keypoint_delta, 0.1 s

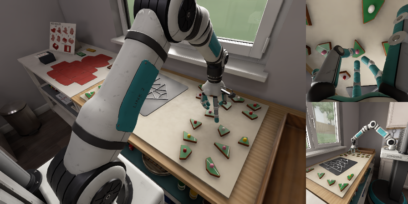R 257 539 598, 7 100 -4, -91 8 41, 25, tips 0 -21 147, 113 -37 129, 12 17 147, -12 17 147, -113 -37 129. Base. Camera 613, -5 63 77, 100 7 0

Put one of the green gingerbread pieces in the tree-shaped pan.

R499502501496501502504501498t500501499i500500499m500500500r500500500l500500499 B500500500
